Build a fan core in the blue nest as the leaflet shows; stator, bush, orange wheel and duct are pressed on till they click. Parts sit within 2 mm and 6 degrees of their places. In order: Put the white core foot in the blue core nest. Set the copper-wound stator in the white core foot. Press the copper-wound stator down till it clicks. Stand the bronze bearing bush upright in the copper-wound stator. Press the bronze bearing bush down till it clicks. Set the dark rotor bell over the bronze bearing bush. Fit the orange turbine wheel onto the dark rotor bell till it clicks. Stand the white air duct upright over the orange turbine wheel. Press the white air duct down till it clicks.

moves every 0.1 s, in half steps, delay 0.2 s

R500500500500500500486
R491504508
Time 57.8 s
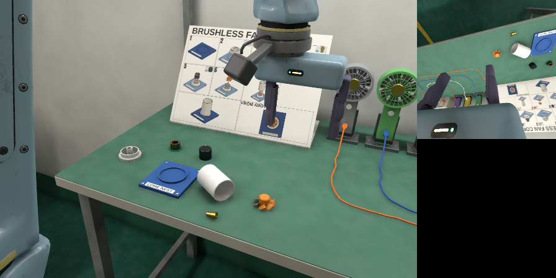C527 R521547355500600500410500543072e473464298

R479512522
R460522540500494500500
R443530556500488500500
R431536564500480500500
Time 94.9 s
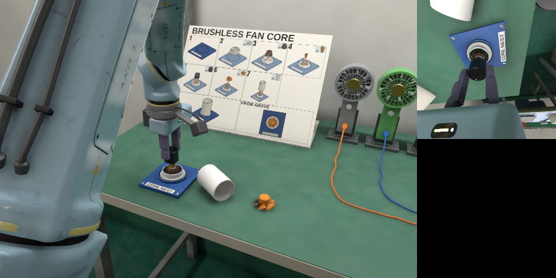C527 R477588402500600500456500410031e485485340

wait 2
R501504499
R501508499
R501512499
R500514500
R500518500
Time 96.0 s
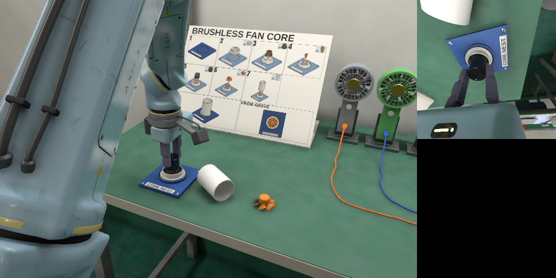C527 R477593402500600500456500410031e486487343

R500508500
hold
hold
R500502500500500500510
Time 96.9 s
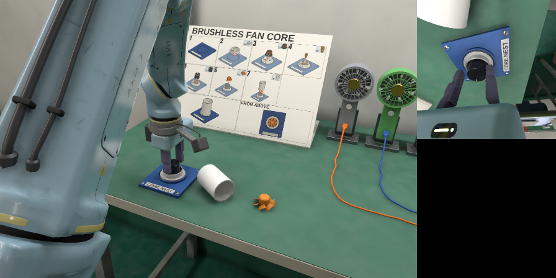C527 R477597402500600500456500410041e486488344

R497480497
R499462493
R510458488
R529466484
R556478472
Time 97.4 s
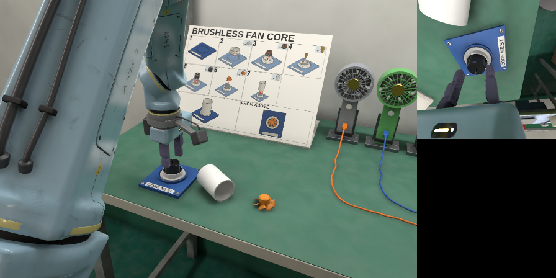C527 R477591401500600500456500410041e485486342

R583486460500500500493
R599494451
R602498448
R602502448
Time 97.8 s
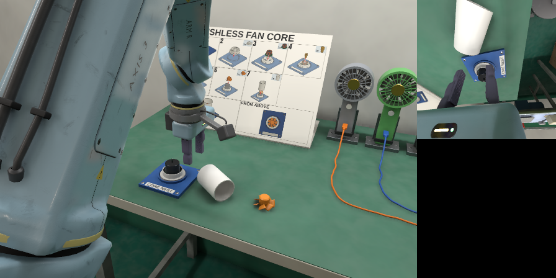C527 R491587394500600500456500410037e490482334

R601502450e548502461
R589508455e546506468
R573516464
R552526476
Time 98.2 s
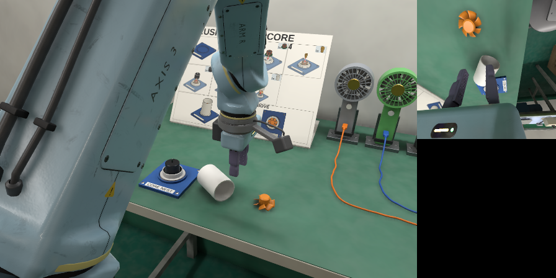C527 R514587383500600500456500410034e500481325

R533534483
R516532491
R506526497
R500516500
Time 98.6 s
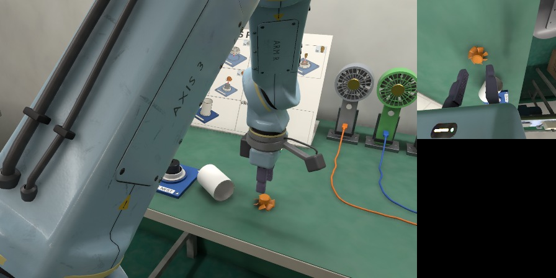C527 R524593379500600500456500410034e508484323

R500510500
R500506500
hold
hold
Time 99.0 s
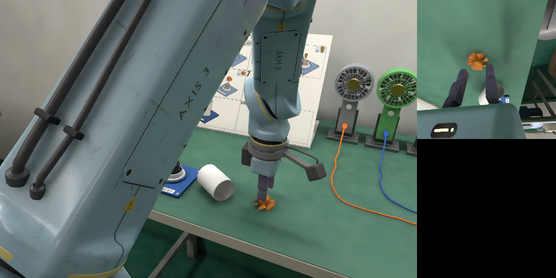C527 R524596379500600500456500410034e509486325

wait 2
R501510504
R501520507
R503520509
R503512506
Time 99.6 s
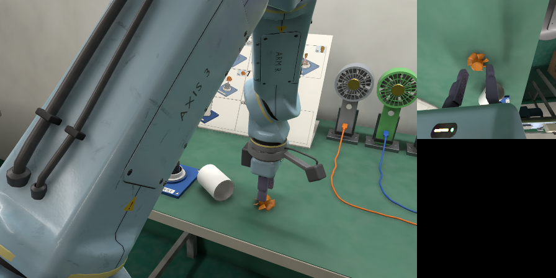C527 R524597379500600500456500410034e510487325

R503506503
hold
hold
R500500500500500500466
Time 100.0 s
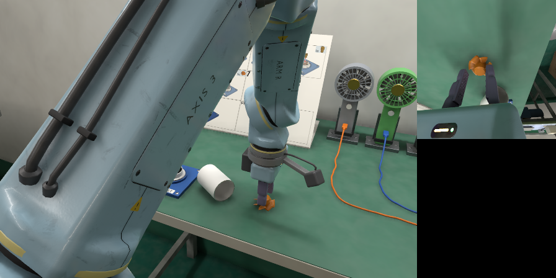C527 R525600380500600500456500410034e511489328

hold
hold
hold
hold
hold
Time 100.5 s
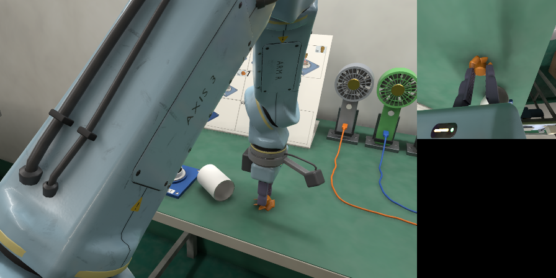C527 R525600380500600500456500410020e511489328

hold
hold
R500480500
R497460500
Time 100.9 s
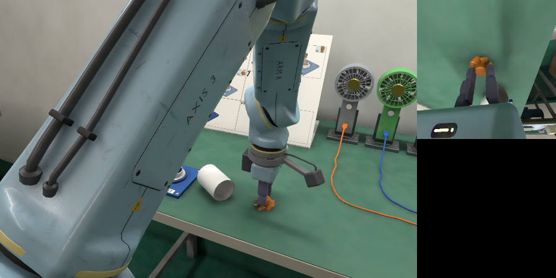C527 R525600380500600500456500410019e511489328

R490448504
R483444511
R473448515
R464460517
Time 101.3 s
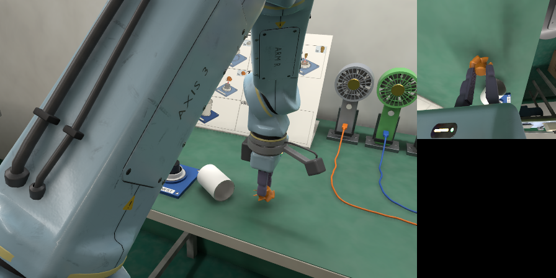C527 R524593381500600500456500410019e508485324

R454476524
R444486531
R428492537
R414494545
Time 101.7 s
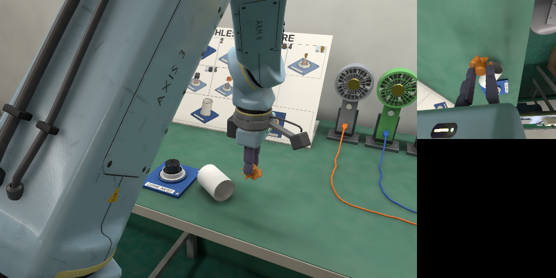C527 R516584384500600500456500410019e502481323

R406496549
R406496549
R412498544
R422500540
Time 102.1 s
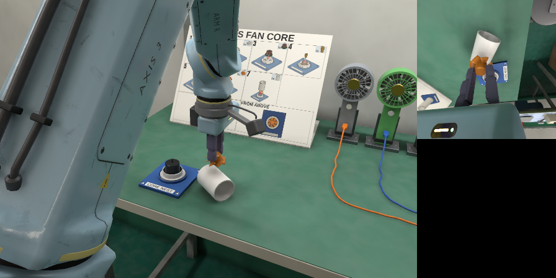C527 R498583393500600500456500410019e494481330

R441502530
R460504521
R476510512
R487514507
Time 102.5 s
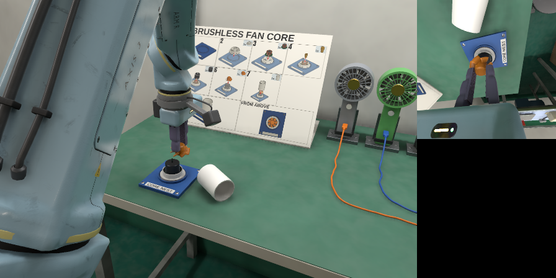C527 R481583402500600500456500410019e487483337

R494512503
R499508501
R500504500
hold
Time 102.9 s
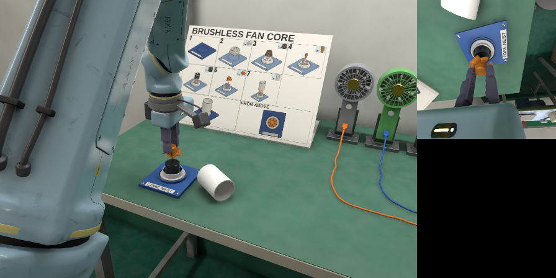C527 R477585403500600500456500410019e486484339

hold
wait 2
R500504500
R500506500
R500510500
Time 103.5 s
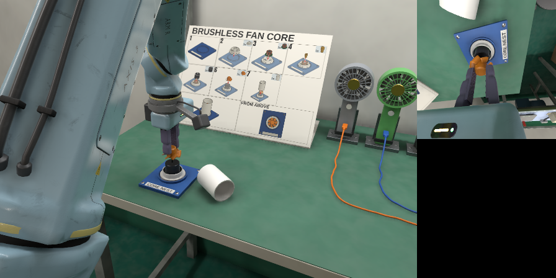C527 R477586403500600500456500410019e486484340

R500514500
R500516500
R500512500
R500508500
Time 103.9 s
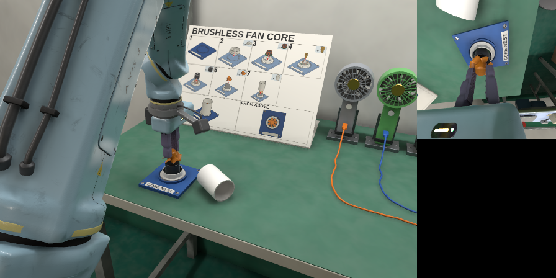C527 R477588403500600500456500410019e486485341

R499508501
R497512500499500501500
R499522499
R499528499497500503500
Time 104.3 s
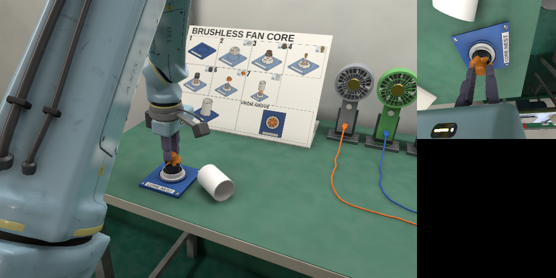C527 R477590403500600500456500410019e486486342

R499532499
R499534499
R497530500
R497522500
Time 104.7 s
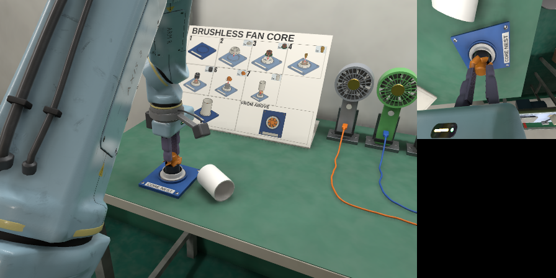C527 R477590403500600500456500410019e486486342

R497512500499500501500
R499504499
R497496500
hold
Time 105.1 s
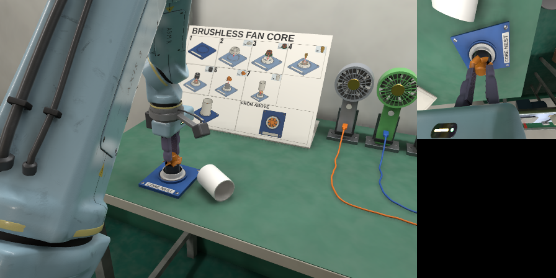C527 R477590403500600500456500410019e486486342

R500496500
hold
hold
hold
R500502500
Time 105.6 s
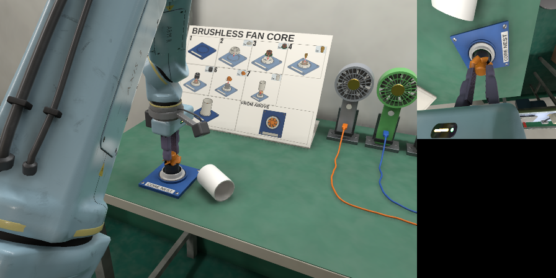C527 R477589403499600500456499410019e486486341

R500504500
hold
R500502500500500500511
R500500500
hold
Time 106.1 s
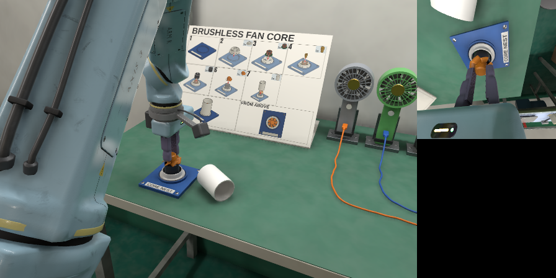C527 R477590403499600500456499410019e486486342

hold
hold
hold
R497486497
R499472493500502500500
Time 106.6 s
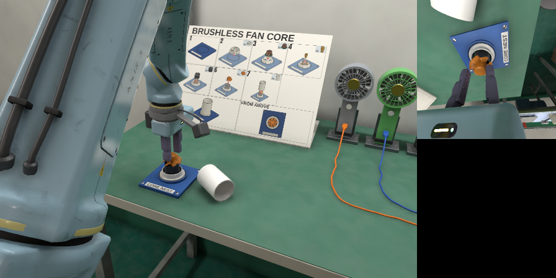C527 R477590403499600500456499410030e486486342

R512472481503510503500
R528482471504520504500
R542490460507536510500
R553496454511550515533
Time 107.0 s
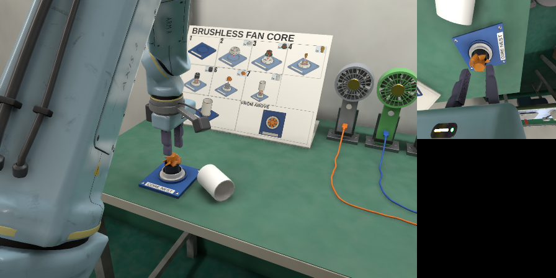C527 R479585400498600501451500413030e486483338

R560498447514556515500
R555502451515554513500
R548508461511540509500
R539512469507522504500
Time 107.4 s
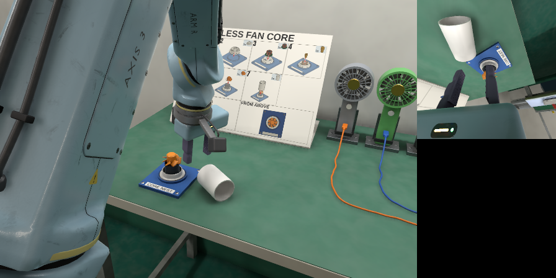C527 R490584390490599512423500437048e491478327

R522516480
R512518489500502500500
R504516496
R501510499
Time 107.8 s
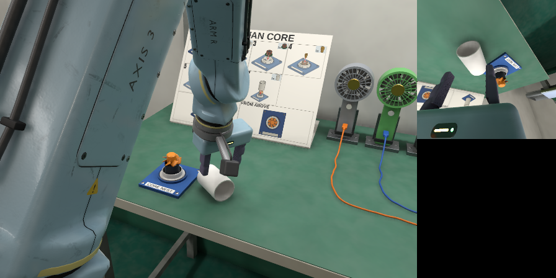C527 R497587384489598518414500449063e495477321

R500506500
hold
hold
hold
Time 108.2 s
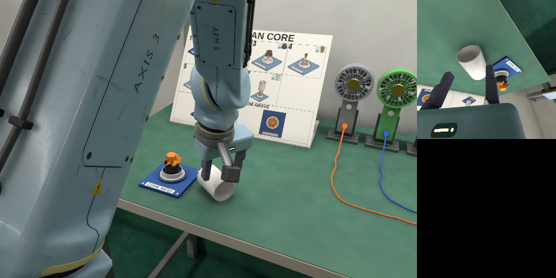C527 R498589384489598518414500449063e497478322

hold
R500516503
R500530503
R501538504500498500500
R501538504
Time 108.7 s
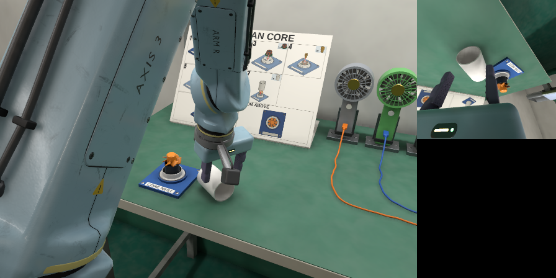C527 R498591385489598518414500449063e497478323

R503534506
R504524504
R504514502
R501510501
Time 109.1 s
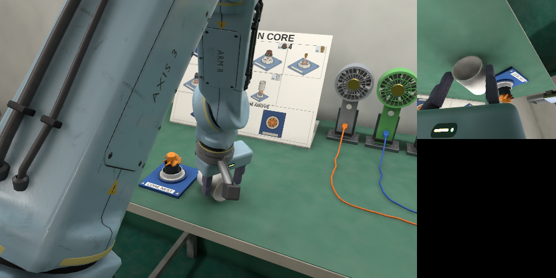C527 R498599386489598517414500449063e500483328

R500506500
hold
R500500500
R500500500500500500484
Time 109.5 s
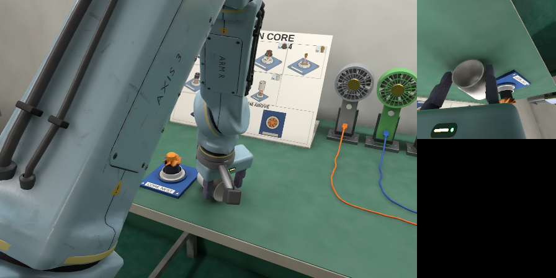C527 R499601386489598518414500448063e501484330

hold
hold
hold
R500500500500500500496
hold
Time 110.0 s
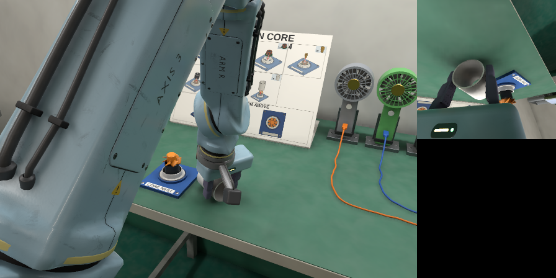C527 R499601386489598518414500448050e501484330

hold
hold
R499482501499500499500
R497464503494500497500
R494454503483496491500
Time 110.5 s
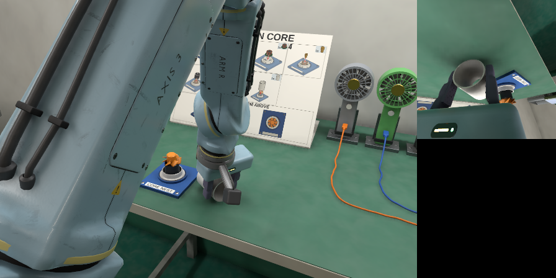C527 R499601386489598518414500449049e501484330

R490454504471492483500
R486458505461490476500
R487462507457490472500
R484464509453490467500
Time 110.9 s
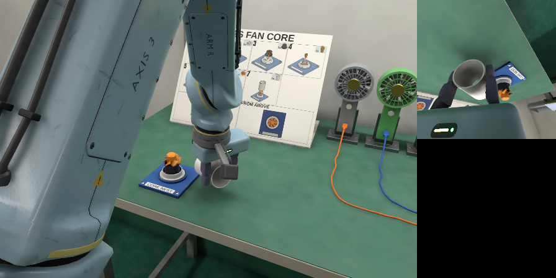C527 R497592386496600505416500446049e492480330

R481468509452488466500
R478470512450488464500
R475472515449488463500
R473474517449486460500
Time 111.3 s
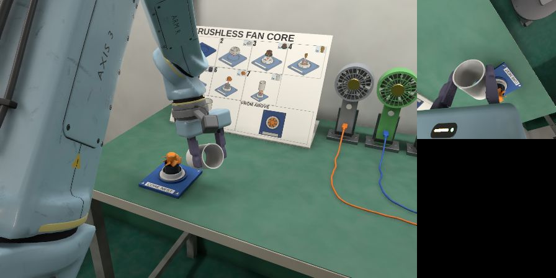C527 R494584388521594473420500440049e478483340

R473474517451486459500
R471476519452488457500
R471476519455488457500
R470478520458488460500
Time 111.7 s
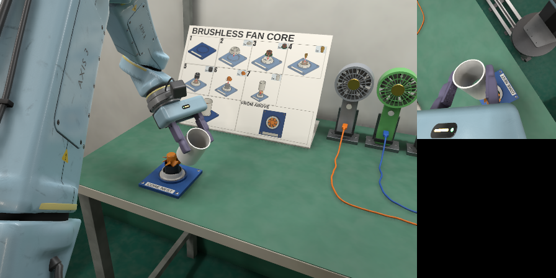C527 R489577391549569447426500432049e463493354

R467480520462490465500
R467486520473492474500
R468490519482494481500
R477498513490496490500
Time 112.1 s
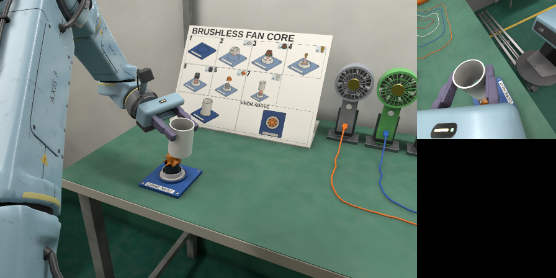C527 R482572396569533436432500427049e445506364

R487506509
R496508504
R500510500
hold
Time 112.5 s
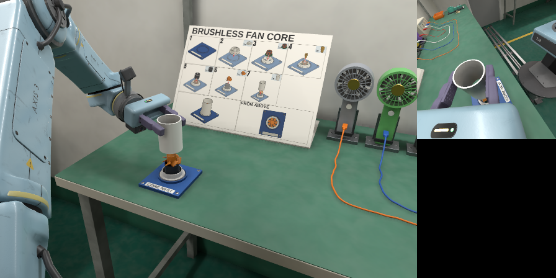C527 R477571399574521436435500424049e437513366

R500502500
hold
hold
hold
hold
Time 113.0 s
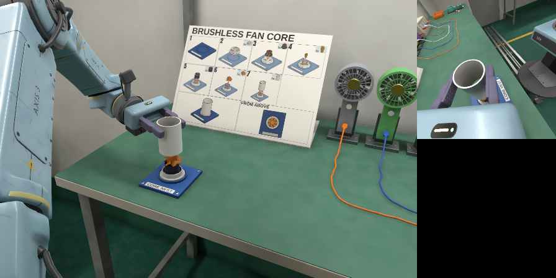C527 R477572399574521436435500424049e437514366

hold
R500504500
R501508501499500501500
R501512501
R501516501
R500520500
R500524500
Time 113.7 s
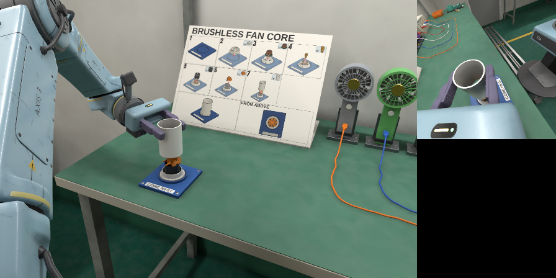C527 R477574399574521436434499424049e437515367

R500526500
R500526500
R501526499
R500526500
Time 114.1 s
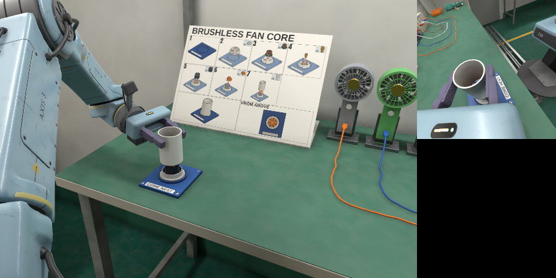C527 R477579399574521436435499424049e438518369

R500522500
R500516500e510510507
R500514500
R500512500
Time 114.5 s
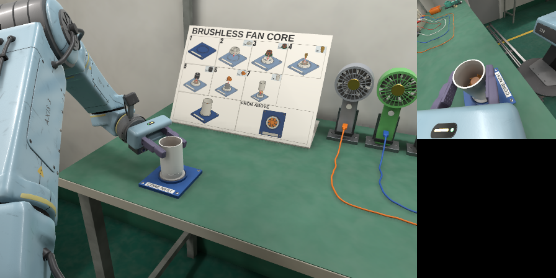C527 R477584399574521436435499424049e439521370

R500508500
hold
hold
R500502500500500500510
